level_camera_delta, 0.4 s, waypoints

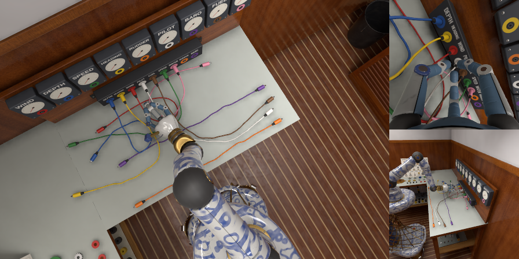R -175 1077 279, -65 25 71, 54 -51 67, 16, tips 0 -16 147, 14 7 147, -14 8 146. Base. Camera 2018, 0 98 18, 100 0 0

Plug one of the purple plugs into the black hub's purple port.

R484493451483454479501t500500500i500500500m500500500
